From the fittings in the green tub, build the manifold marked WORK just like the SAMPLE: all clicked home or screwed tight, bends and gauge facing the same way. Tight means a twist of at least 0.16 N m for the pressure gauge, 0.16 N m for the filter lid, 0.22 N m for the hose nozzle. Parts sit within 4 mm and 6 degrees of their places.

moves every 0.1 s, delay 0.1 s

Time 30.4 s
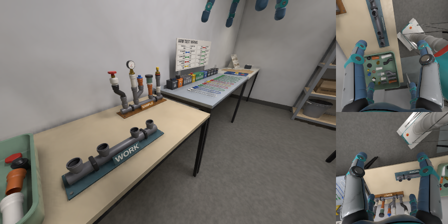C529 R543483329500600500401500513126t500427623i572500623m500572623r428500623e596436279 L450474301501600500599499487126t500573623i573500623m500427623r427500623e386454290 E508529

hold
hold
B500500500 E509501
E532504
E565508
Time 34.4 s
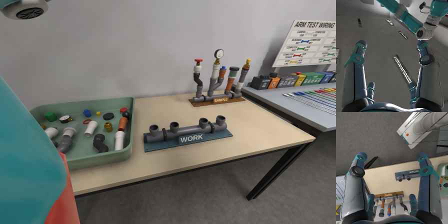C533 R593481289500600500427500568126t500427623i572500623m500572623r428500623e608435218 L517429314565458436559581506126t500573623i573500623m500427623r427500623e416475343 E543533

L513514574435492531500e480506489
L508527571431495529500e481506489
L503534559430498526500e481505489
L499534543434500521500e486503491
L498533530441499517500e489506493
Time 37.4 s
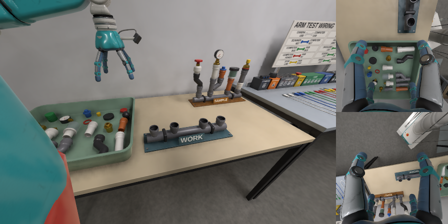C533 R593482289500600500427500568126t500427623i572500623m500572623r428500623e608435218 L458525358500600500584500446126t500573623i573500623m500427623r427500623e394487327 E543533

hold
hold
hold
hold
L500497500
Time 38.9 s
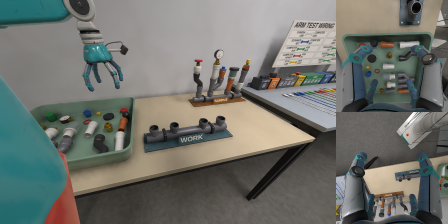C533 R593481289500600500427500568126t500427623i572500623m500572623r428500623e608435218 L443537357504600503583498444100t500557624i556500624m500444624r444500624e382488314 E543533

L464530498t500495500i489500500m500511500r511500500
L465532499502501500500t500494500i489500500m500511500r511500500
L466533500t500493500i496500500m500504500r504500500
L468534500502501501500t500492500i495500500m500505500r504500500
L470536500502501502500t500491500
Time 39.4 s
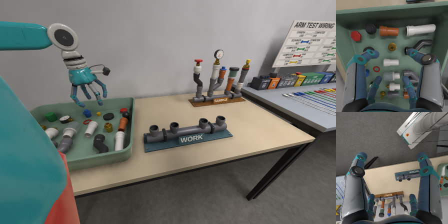C533 R593481289500600500427500568126t500427623i572500623m500572623r428500623e608435218 L426553357504600505582499443080t500549624i544500624m500456624r456500624e376494302 E543533

L473536500501501502500t500494499i485500497m500515497r515500497
L478532501501500503500t500499500i499500500m500501500r502500500
L483528501501500503500t500499500
L489524501501500502500i506500501m500494501
L493519500501500502500r497500500
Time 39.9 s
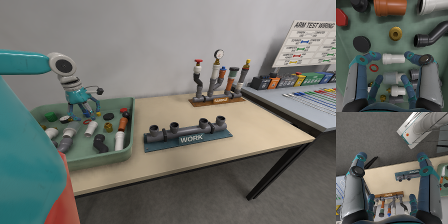C533 R593481289500600500427500568126t500427623i572500623m500572623r428500623e608435218 L413573358500600507581504442069t500542623i540500623m500459623r460500623e376501295 E543533

L496510500
hold
hold
hold
L495508500
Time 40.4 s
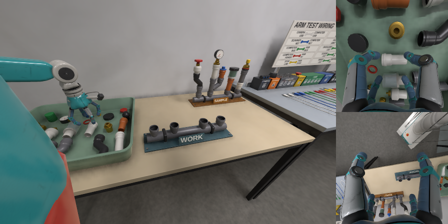C533 R593481289500600500427500568126t500427623i572500623m500572623r428500623e608435218 L412576358498600508581506442070t500542623i541500623m500459623r458500623e376502295 E543533

L491520500
L491527500501499500500
L493527500
L496524500
L499518500
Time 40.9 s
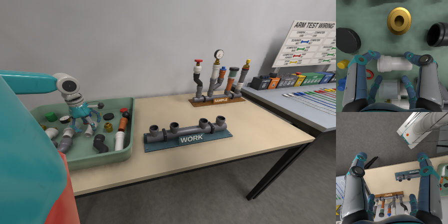C533 R593481289500600500427500568126t500427623i572500623m500572623r428500623e608435218 L409588358498600508582506443070t500542623i541500623m500458623r458500623e378507293 E543533

L500509500
hold
hold
Lt500496500i496500500m500504500r504500500
Lt500495500i495500500m500505500r505500500
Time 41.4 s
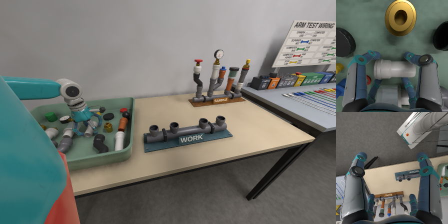C533 R593481289500600500427500568126t500427623i572500623m500572623r428500623e608435218 L409592358498600509582506443069t500541623i541500623m500459623r459500623e380511294 E543533

Lt500495500i495500500m500505500r505500500
Lt500494500i495500500m500505500r505500500
Lt500495500i495500500m500505500r505500500
Lt500494500i499500500m500501500r505500500
Lt500494500r505500500
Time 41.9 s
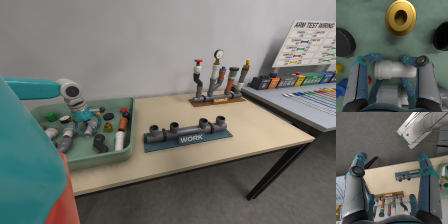C533 R593481289500600500427500568126t500427623i572500623m500572623r428500623e608435218 L409592358498600509582506443056t500533623i536500624m500464624r466500623e380510294 E543533

Lt500494500r505500500
Lt500494500r505500500
Lt500498499i498500499m500502499r501500499
Lt500490496i483500496m500517496r514500495
Lt500481491i471500489m500530489r527500488
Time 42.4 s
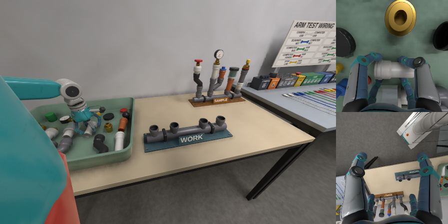C533 R593481289500600500427500568126t500427623i572500623m500572623r428500623e608435218 L409592358498600509582506443052t500528624i536500623m500463623r470500623e380510294 E543533

Lt500475487i464500483m500537482r535500481
Lm500536483r533500482
Lm500535483r532500483
Lt500483492m500534484r524500487
Lt500498500r507500497
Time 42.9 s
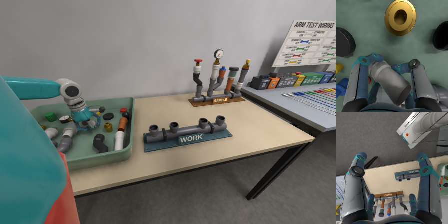C533 R593481289500600500427500568126t500427623i572500623m500572623r428500623e608435218 L409592358498600509582506443027t500507614i533500622m500467622r493500613e380510294 E543533

hold
Lt500498499
Lt500498499i474500490m500527490r506500497
Lt500499500i490500498m500510498r502500499
Lt500501500i501500500m500499500r499500500
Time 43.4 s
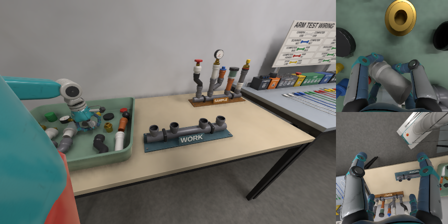C533 R593481289500600500427500568126t500427623i572500623m500572623r428500623e608435218 L409592358498600509582506443028t500508615i533500623m500467623r492500615e380510294 E543533

Lt500502500i501500500m500498500r498500500
Lt500503500i502500500m500498500r497500500
Lt500504501i503500500m500497500r496500501
Lt500521506i512500500m500488500r479500506
Lt500526507i516500500m500484500r473500507
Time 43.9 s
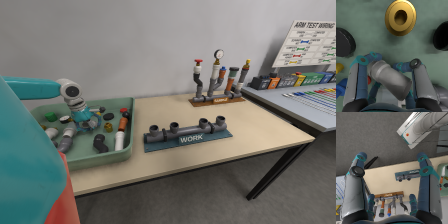C533 R593481289500600500427500568126t500427623i572500623m500572623r428500623e608435218 L409592358498600509582506443037t500513616i538500623m500462623r488500616e380510294 E543533

Lt500524505i510500500m500490500r475500506
Lt500514502i501500500m500499500r484500503
Lt500507501i495500500m500505500r491500501
Li494500500m500507500
Lt500502500m500505500r497500500
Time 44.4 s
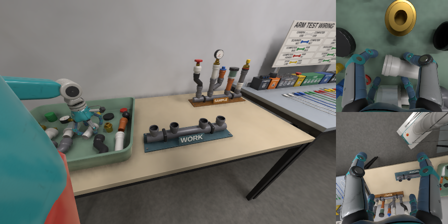C533 R593481289500600500427500568126t500427623i572500623m500572623r428500623e608435218 L409592358498600509582506443074t500541623i545500623m500455623r459500623e380510294 E543533

hold
hold
hold
hold
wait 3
L503496498499508499500
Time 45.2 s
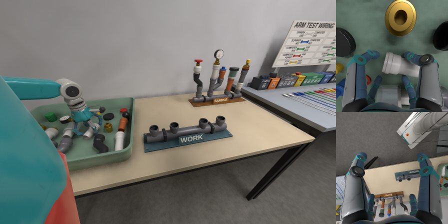C533 R593481289500600500427500568126t500427623i572500623m500572623r428500623e608435218 L409592358498600509582506443072t500543623i543500623m500457623r458500623e380510294 E543533

L506494497499515499500
L507493496500518500500
L506494496500516500500
L504498494499511500500
L501502492
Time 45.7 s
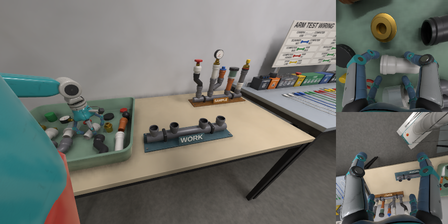C533 R593481289500600500427500568126t500427623i572500623m500572623r428500623e608435218 L411590357501600508566506425072t500543623i543500623m500457623r458500623e379508294 E543533

L499503494
L499501497
hold
hold
hold
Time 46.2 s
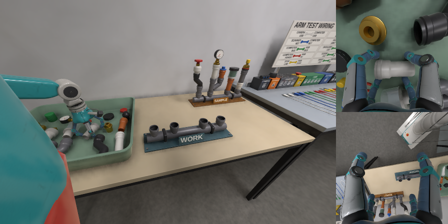C533 R593481289500600500427500568126t500427623i572500623m500572623r428500623e608435218 L412591355501600507563505423072t500543623i543500623m500457623r458500623e378508294 E543533

hold
Lt500495500i495500500m500505500r505500500
hold
Lt500495500i495500500m500505500r505500500
Lt500495500i495500500m500505500r505500500
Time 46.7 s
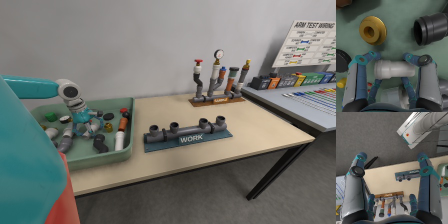C533 R593481289500600500427500568126t500427623i572500623m500572623r428500623e608435218 L412591354501600507563505423065t500539623i540500623m500461623r461500623e378508293 E543533

Lt500495500i495500500m500505500r505500500
Lt500495500i495500500m500505500r505500500
Lt500495500i500500499m500501500r505500500
Lt500495500i501500500r505500500
Lt500495500r505500500
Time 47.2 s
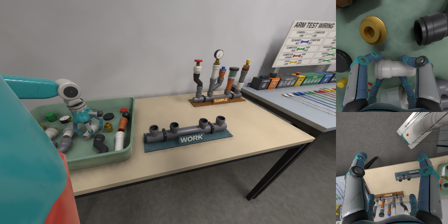C533 R593481289500600500427500568126t500427623i572500623m500572623r428500623e608435218 L412591355501600507563505423054t500531623i537500623m500464624r468500623e378508294 E543533

Lt500500499r505500500
Lt500496499i494500499m500507499r505500499
L500499499t500486495i479500494m500522493r518500493
Lt500477490i467500487m500533486r530500485
Lt500475488i465500484m500535483r533500482
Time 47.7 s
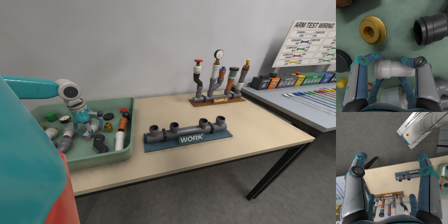C533 R593481289500600500427500568126t500427623i572500623m500572623r428500623e608435218 L412591354501600507563505423048t500528623i535500623m500466623r472500622e378508293 E543533

hold
Lr531500483
Lt500477489
L500491500
L500477500e492484501
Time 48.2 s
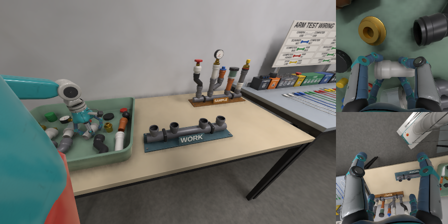C533 R593481289500600500427500568126t500427623i572500623m500572623r428500623e608435218 L412591354501600507563505423046t500527622i534500623m500467622r473500622e378508293 E543533

L506465500
L517460500501501500500
L530464501504502498500
L540470501509504496500
L547476500513506495500
